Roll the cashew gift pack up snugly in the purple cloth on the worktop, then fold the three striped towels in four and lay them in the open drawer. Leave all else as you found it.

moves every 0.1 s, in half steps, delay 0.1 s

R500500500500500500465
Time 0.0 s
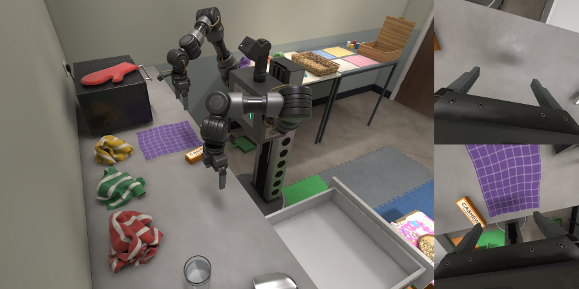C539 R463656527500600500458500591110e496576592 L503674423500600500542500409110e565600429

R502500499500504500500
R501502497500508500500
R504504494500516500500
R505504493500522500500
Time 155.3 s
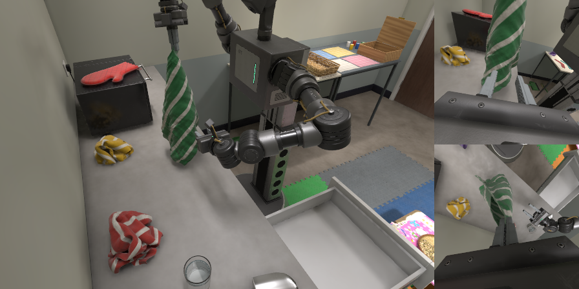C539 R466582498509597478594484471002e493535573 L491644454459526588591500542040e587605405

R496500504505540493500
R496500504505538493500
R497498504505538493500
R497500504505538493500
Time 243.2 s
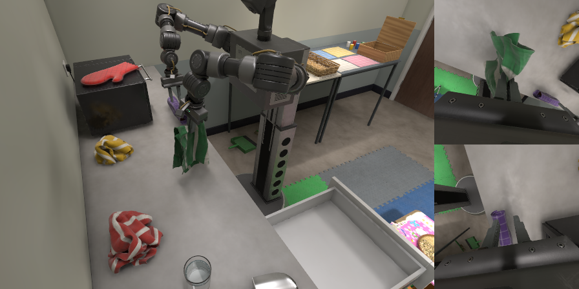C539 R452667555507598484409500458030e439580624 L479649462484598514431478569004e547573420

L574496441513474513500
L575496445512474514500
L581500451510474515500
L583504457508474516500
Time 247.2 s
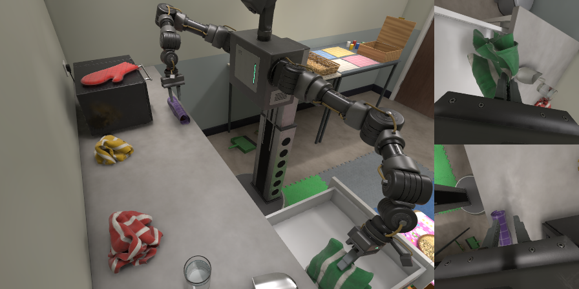C539 R452667555507598484409500458030e439579624 L594685343452585478423448464004e634615420

hold
hold
L498498501
hold
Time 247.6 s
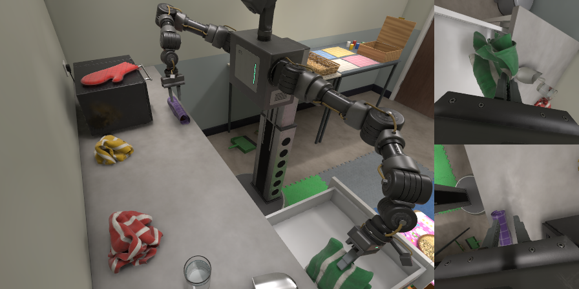C539 R452667555507598484409500458030e439579624 L594685343452585478423447465004e634615420

hold
hold
hold
hold
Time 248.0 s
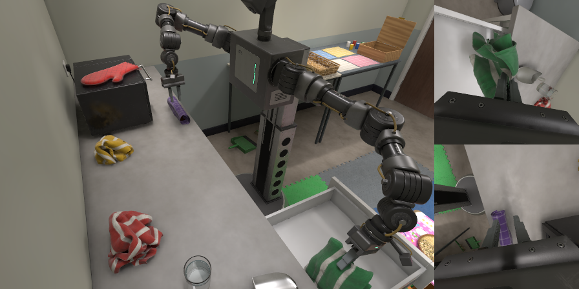C539 R452667555507598484409500458030e439579624 L594684343452585478423447465004e634615420

hold
hold
hold
hold
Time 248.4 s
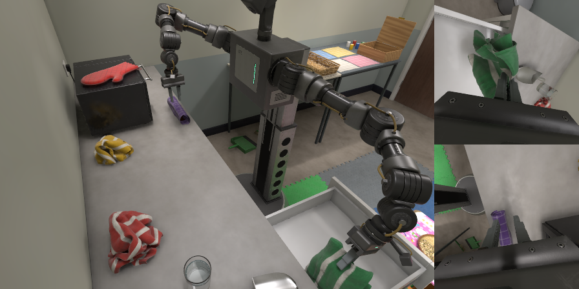C539 R452667555507598484409500458030e439579624 L594684343452585478423447465004e634615420

hold
hold
hold
hold
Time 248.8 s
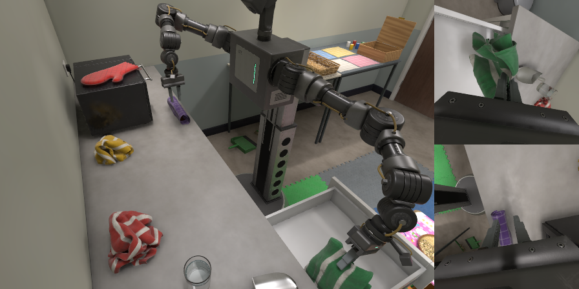C539 R452667555507598484409500458030e439579624 L594684343452585478423447465004e634615420

hold
hold
hold
hold
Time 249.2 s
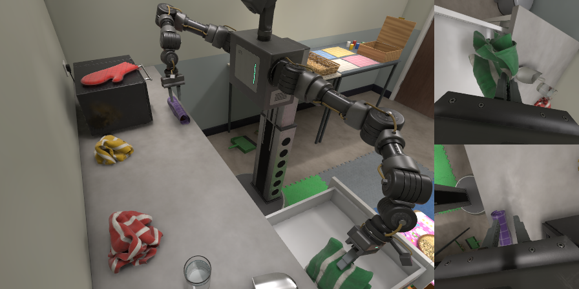C539 R452667555507598484409500458030e439579624 L594684343452585478423447465004e634615420

hold
hold
L494502501
L485508501
L476514501
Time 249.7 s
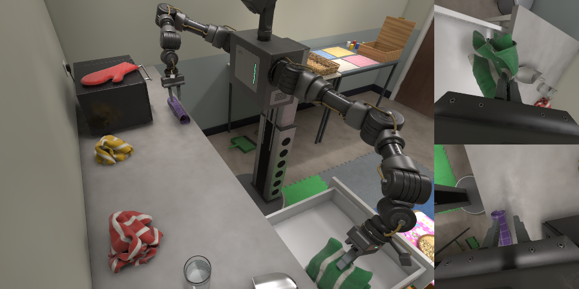C539 R452667555507598484409500458030e439579624 L593685343452585478423447465004e634615420

L472518503
L482524509
L500530513
L520530519
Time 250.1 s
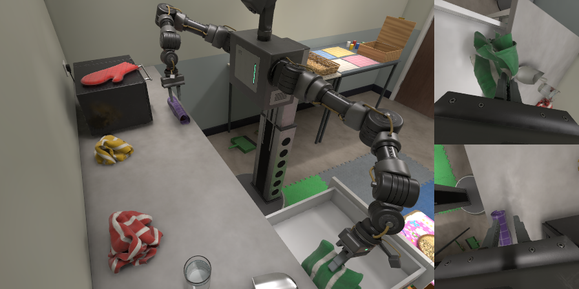C539 R452667555507598484409500458030e439579624 L589689344452585478423448465004e634616419

L537528524
L546526526e533516526
L548526525
L545528523
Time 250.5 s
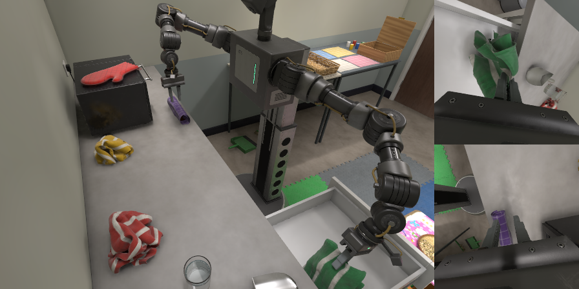C539 R452667555507598484409500458030e439579624 L596695349452585478423447465004e639618423

L543532523
L542534522
L541536520
L540538518
